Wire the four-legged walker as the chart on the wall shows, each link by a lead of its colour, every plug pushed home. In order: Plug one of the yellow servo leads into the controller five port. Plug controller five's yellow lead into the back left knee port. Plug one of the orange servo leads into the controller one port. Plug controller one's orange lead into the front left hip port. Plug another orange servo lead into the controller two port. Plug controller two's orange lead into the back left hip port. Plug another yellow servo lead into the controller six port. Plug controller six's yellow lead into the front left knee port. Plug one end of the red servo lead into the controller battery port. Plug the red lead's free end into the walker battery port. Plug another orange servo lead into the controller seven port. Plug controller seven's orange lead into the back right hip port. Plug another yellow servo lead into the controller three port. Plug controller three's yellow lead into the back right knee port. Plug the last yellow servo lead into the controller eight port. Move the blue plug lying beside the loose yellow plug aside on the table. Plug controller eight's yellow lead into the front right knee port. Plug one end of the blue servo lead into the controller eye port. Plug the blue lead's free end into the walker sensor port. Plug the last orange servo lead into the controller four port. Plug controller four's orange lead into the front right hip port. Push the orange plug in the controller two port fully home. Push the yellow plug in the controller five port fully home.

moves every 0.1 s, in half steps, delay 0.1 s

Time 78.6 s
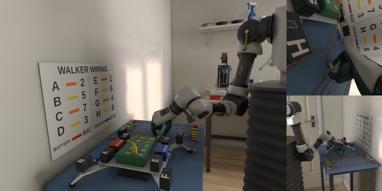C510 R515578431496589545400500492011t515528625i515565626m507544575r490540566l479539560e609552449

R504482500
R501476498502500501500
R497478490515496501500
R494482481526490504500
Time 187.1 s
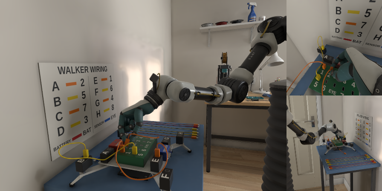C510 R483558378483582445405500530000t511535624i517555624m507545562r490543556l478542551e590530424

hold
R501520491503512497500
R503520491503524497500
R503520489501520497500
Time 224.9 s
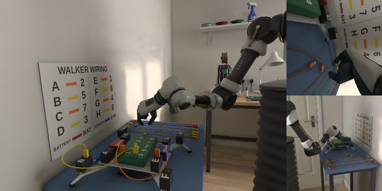C510 R500566438493584554401499489008t515530624i515562625m507543574r490541566l479539559e595543451

R520492485508466506500t500499500i500502500
R517494488508464506500
R516494491508464506500t500498501
R515494489508464506500
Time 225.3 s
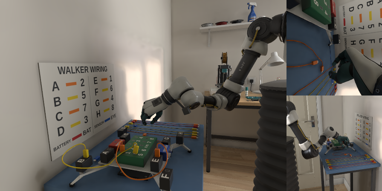C510 R503565435477580555406497465009t515530624i515563625m507544574r490541566l479539559e601545456

R515494489508464506500
R515494489508464506500
R515496489508466506500
R515498489508466506500
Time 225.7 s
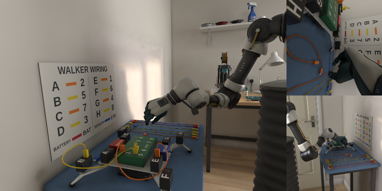C510 R505564433461576552418496443009t515529624i515564625m507544574r490541566l479539559e607545463

R513498489508466506500
R513498489508464506500
R513502489508464506500
R513504489508464506500
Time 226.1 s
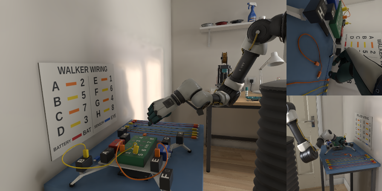C510 R507564431446571545434497425009t515529624i515564625m507544574r490541566l479539559e611543472

R513510489508464506500
R511514490506468506500
R508520493506478504500
R505522496503488501500
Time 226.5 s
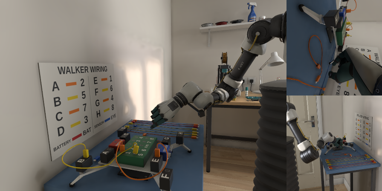C510 R509567428433566534454499411009t515529624i515564625m507544574r490541566l479539559e613540480

R503514495
R501506497
hold
hold
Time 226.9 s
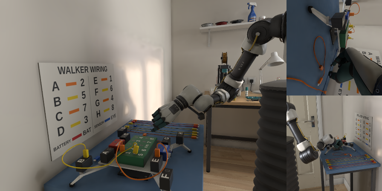C510 R509570428432566533456500410009t515529624i515564625m507544574r490541566l479539559e615540481

hold
hold
hold
R499498496
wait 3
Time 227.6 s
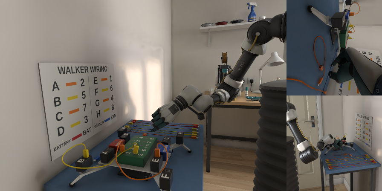C510 R509570428432566533456500410009t515529624i515564625m507544574r490541566l479539559e615540480

R490522503
R481546506500498500500
R482554508
R487540504
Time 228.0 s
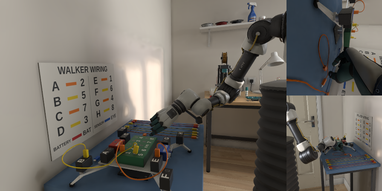C510 R506577429432566532457500410009t515529624i515564625m507544574r490541566l479539559e614541478

R492528502
R496518501
hold
hold
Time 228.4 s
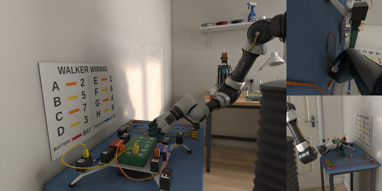C510 R505582430432566532457500410009t514529624i515564625m507544574r490541566l479539559e615542476

Ri500500501
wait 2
Rt501506500i501495500
hold
Rt501506500i501494500
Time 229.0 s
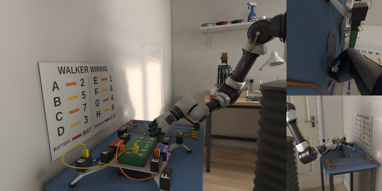C510 R505582429432566532457499410006t515532625i515563626m507544574r490541566l479539559e615542476

R500502500t500505500i501493500
Rt500503500i501492500
Rt501506498i501492497
Rt501512495i502488494m500500497r500500497l500500498
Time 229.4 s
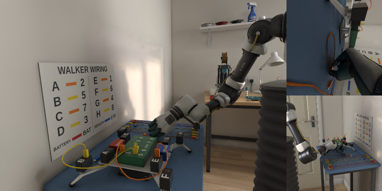C510 R505581429432566532457499410002t515534625i515559627m507544574r490541566l479539559e615542476

Rt502517493i503483492
Rt502516494m500500497r500500497l501500497
Rm500500497r500500497
Rt502514495m500500497l501501498
Rm500500497r500500497l500501498
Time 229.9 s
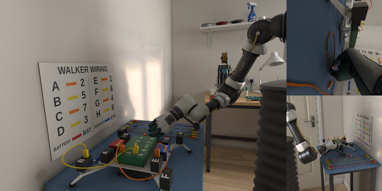C510 R504582429432566532457499410000t515537624i516559626m507544569r490540561l479539556e614542476

hold
R502500499m500500497r500501497l500500498
R502488499501502497500
R504470499499502496500m500500497r500501498l500501498
R506436492492508496500t501512496i503485495m500500497r500501498l500501498
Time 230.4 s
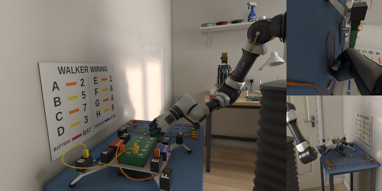C510 R505581430433567532457500410000t515537624i516559626m507544565r490541558l479540553e614542476

R510408484486514494500t501507498i502490497m500501498
R512392477480520492500t500506499i501492498r499501499
R513390475477522488500r499501500
R514392472477524487500t501508498i501491497m500500501
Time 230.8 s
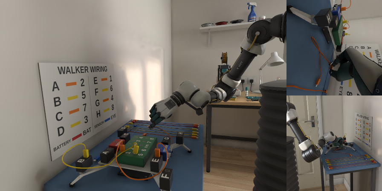C510 R507563427439573531448493415002t515535624i516559626m507545563r490542556l478541551e610539480

R515394470479526486500l500500501
R515400470479526486500
R515406468476526485500t502510497i502490497
R513408468474526485500t501508498i501492498l501500500
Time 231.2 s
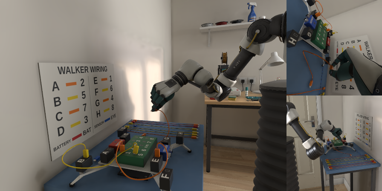C510 R510541420454584527431485429002t515535625i516559626m507545564r490543557l478541552e599537475

R511412469474524485500
R511416469475524487500
R508420466475524487500
R503422463475524487500r500500501
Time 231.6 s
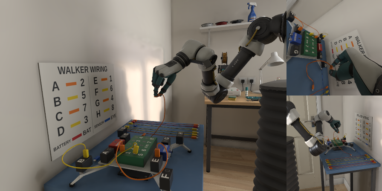C510 R513527415465592519420481443002t515535625i516559626m507545564r490543557l478541552e591537466

R498428461474522490500
R486442456474522490500
R472458452472524490500
R459484452472524492500
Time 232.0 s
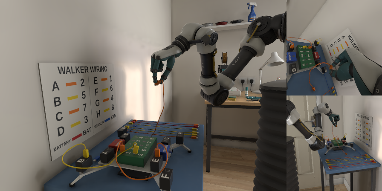C510 R511514406474596506411478461002t515535625i516559626m507545564r490543557l478541552e582536447

R452506457473524494500
R451522459473524494500t501509497
R452526463473526496500t502510496i502489496r500500499
R454526460472526497500t502512496i502488496m500500499
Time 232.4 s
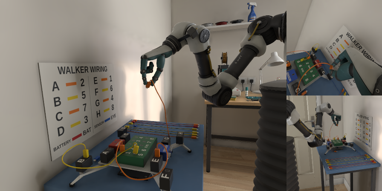C510 R500517396479597489404478484001t515536624i516559626m507545564r490543557l478541552e580534432

R454524456472526497500t502513496i503486495l500500499
R455522452473526496500t502515495i503485494
R458522448474526498500t502516495i502484494r500501499
R462528447474528498500t502516494
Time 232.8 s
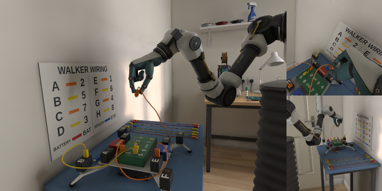C510 R491522387480595476402480503001t515536624i517558626m507545563r490543557l478541551e580533426

R465536450474528498500
R471550455473528496500
R478566463473526496500
R486582477473526496500
